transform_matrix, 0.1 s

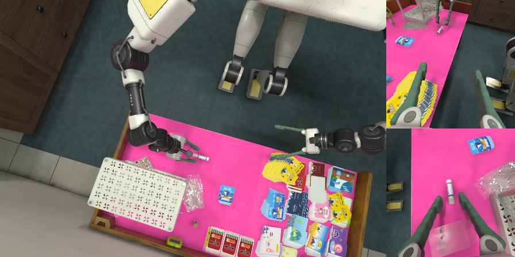R 640 -185 45, 0 58 -82, 100 0 0, 43. L 485 163 100, 18 -79 -59, -98 -19 -5, 124. Camera 709 -170 1080, -18 -5 -98, -28 96 0
right matrix: 0.002 1.000 0.001 0.640 0.818 -0.003 0.575 -0.185 0.575 0.000 -0.818 0.045; gripper: 0.043
left matrix: 0.072 -0.981 0.182 0.485 -0.583 -0.190 -0.790 0.163 0.809 -0.050 -0.585 0.100; gripper: 0.124

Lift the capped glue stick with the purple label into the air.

right matrix: 0.003 1.000 0.003 0.639 0.818 -0.004 0.575 -0.181 0.575 0.001 -0.818 0.029
